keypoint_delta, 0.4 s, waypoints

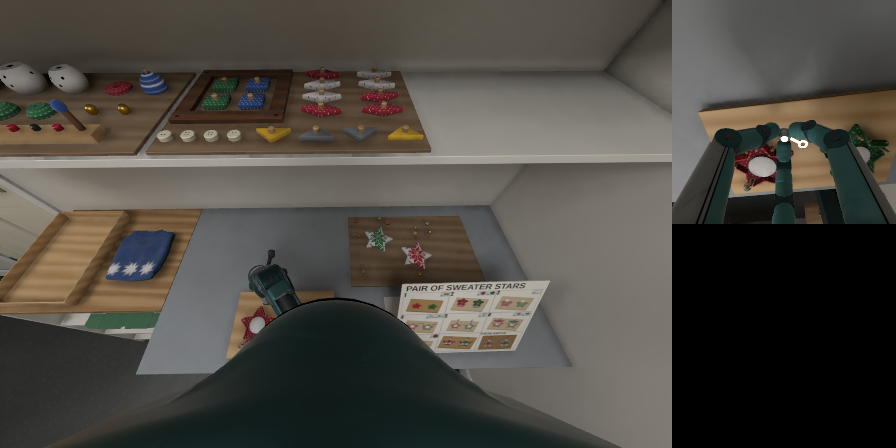R -223 793 251, 1 100 0, 81 -1 -58, 13, tips 0 -15 152, 13 8 152, -12 7 152. Base. Camera 878, 0 83 56, 100 0 0

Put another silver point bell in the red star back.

R401513439507500487491500511t500505498i495496498m506496497 B500500500
